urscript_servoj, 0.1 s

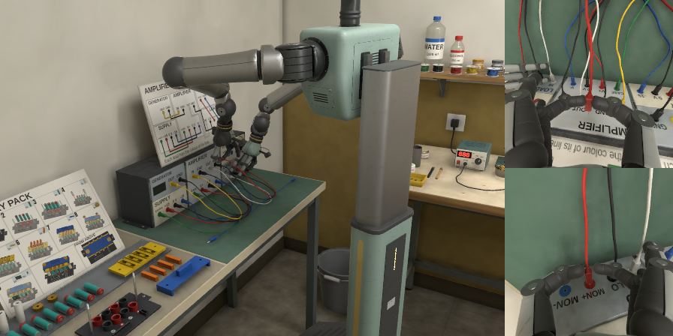R joints 72 13 -115 60 -37 3 35, 621 -27 40, 16 30 -94, -30 92 25, 11, tips 0 -15 128, 23 85 142, 0 14 131, -23 84 142. L joints 86 45 -109 114 -60 -23 78, 508 185 180, 26 -7 -96, -23 96 -13, 5, tips 0 12 128, 23 -77 145, 0 -11 131, -23 -78 145. Torso joints 930. Base. Camera -892 1245 815, 70 -61 -36, -66 -75 -3
servoj([1.2646, 0.2215, -2.0030, 1.0480, -0.6512, 0.0438, 0.6086]) # right
rq_move(232) # right
set_thumb([0.000, -0.015, 0.128]) # right
set_index([0.023, 0.085, 0.142]) # right
set_middle([0.000, 0.014, 0.131]) # right
set_ring([-0.023, 0.084, 0.142]) # right
servoj([1.5080, 0.7819, -1.9080, 1.9812, -1.0515, -0.4034, 1.3697]) # left
rq_move(244) # left
set_thumb([0.000, 0.012, 0.128]) # left
set_index([0.023, -0.077, 0.145]) # left
set_middle([0.000, -0.011, 0.131]) # left
set_ring([-0.023, -0.078, 0.145]) # left
set_torso([0.930])
set_base([0.000, 0.000, 0.0000])

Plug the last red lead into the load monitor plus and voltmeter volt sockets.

servoj([1.2636, 0.2240, -2.0019, 1.0558, -0.6516, 0.0404, 0.6095]) # right
rq_move(250) # right
set_thumb([0.000, -0.011, 0.129]) # right
set_index([0.023, 0.103, 0.129]) # right
set_middle([0.000, 0.009, 0.131]) # right
set_ring([-0.023, 0.102, 0.129]) # right
servoj([1.5076, 0.7817, -1.9081, 1.9799, -1.0511, -0.4028, 1.3687]) # left
rq_move(255) # left
set_thumb([0.000, 0.004, 0.123]) # left
set_index([0.023, -0.078, 0.145]) # left
set_middle([0.000, 0.004, 0.122]) # left
set_ring([-0.023, -0.077, 0.145]) # left
set_base([0.000, 0.000, 0.0003])
